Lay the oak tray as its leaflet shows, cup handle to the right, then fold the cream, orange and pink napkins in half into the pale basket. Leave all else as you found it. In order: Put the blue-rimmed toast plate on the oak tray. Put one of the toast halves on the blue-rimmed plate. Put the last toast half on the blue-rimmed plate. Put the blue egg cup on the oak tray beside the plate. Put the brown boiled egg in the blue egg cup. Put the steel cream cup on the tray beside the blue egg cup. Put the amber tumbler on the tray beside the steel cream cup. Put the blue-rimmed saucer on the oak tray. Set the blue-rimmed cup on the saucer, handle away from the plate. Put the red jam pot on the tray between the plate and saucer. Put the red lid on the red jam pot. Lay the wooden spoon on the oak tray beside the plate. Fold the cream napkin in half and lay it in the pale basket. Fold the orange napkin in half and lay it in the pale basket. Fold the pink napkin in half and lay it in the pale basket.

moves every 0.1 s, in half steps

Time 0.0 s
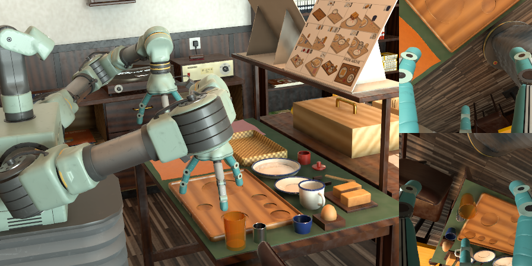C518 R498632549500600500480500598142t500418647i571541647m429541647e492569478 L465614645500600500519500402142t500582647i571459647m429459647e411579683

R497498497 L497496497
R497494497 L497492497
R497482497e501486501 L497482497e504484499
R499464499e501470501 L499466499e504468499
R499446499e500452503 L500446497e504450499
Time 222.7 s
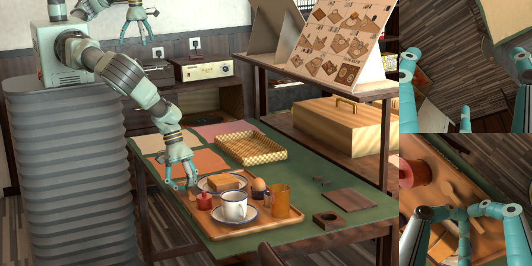C518 R479669641522593472461535585004t500495631i512505633m489504633e441569609 L430579849500600500534500406142t500582647i571459647m429459647e371544878

hold
hold
hold
Ri495499498m504499498
Ri498500499m501500499
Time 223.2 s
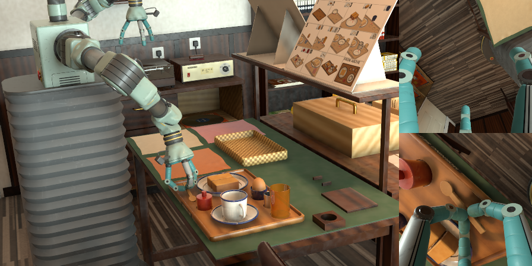C518 R479669640522593471461535585004t500495631i512505633m489504633e441569609 L430579849500600500534500406142t500582647i571459647m429459647e371544878

Rt500499500i501500500m499500500
Rt500497500i502501500m498501500
Rt500496500i504502500m497502500
Rt500490501i505504500m495504500
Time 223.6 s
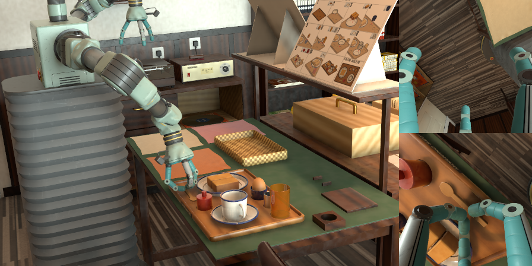C518 R479669640522593471461535585008t500493631i514506633m488505633e442569609 L430579849500600500534500406142t500582647i571459647m429459647e371544878

Ri502503500m497503500
Rt500493502m498503500
hold
Rt500498501m500501500
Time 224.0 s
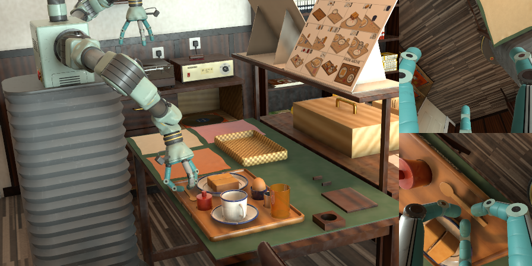C518 R479669640522593471461535585019t500483633i516509633m484509633e442569609 L430579849500600500534500406142t500582647i571459647m429459647e371544878

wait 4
Ri499500500
hold
hold
R499492501 L499500496500496500500t500492500i493504500m507504500
R499484501 L500504494500490500500t500488500i489506500m511506500
R499476501 L503508491499484501500t500489500i490506500m510506500
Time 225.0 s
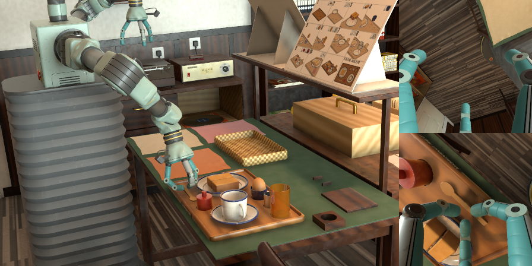C518 R479668641522593471461535585019t500483633i515509633m485509633e441569608 L430579849500600500537500407129t500573647i563464647m437464647e371544878

R499470501 L506512489497478500500t500491500i491505500m509505500
R497462503 L507514484497472500500t500494500i490506500m510506500
R497456506 L507518482497466500500t500495500i490506500m510506500
R496454513 L508520480497464500500t500495500i491506500m509505500
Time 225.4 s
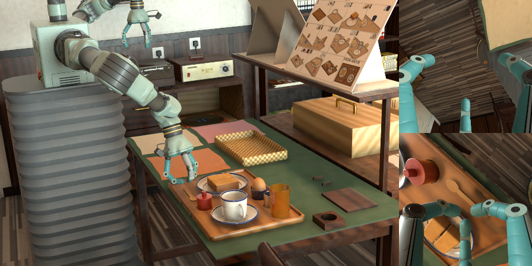C518 R479662641522593472461535585019t500483633i515509633m485509633e438568607 L432582846500600498551499414107t500565647i552470647m448470647e373546878

R494454523501496501500 L508522480497462500500t500493500i490506500m510506500
R495462537503490506500 L510520479496460501500t500492500i490506500m510506500
R493468550506484508500 L510522479496460501500t500492500i490505500m510506500
R493476561507480513500 L510520479496460501500t500492500i490506500m510506500
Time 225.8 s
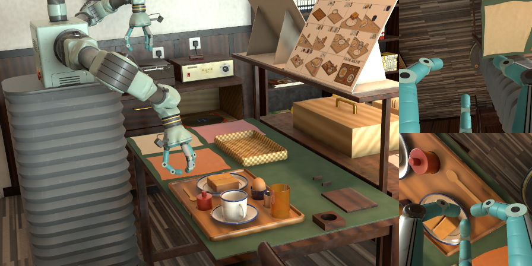C518 R478657647521594474456532584019t500483633i515509633m485509633e438567606 L434586843499600496569498427084t500556647i541476647m459477647e376549878

R493478569507478513500 L510522479497460500500t500492500i490506500m510506500
R493480575507476513500 L510522479497460500500t500491500i489506500m511506500
R492480576507476513500 L510522479499460501500t500491500i495503500m505503500
R491480578507476513500 L510522479496460501500t500488500i495503500m505503500
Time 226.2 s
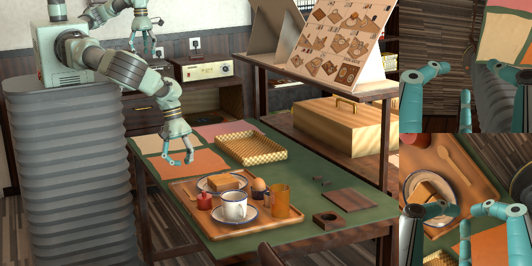C518 R477654659517597481443526578019t500483633i515509633m485509633e444567610 L436590839500600495583497445062t500545647i531482647m469482647e379553878

R492480576507478513500 L510522479496460501500t500488500
R491480578509478514500 L510520479496460501500t500498499i496502499m504502499
R491480575509478514500 L510520479497460500500t500494498i490506497m510506497
R491480575510478513500 L510520479497460500500t500497499i497501499m503501499
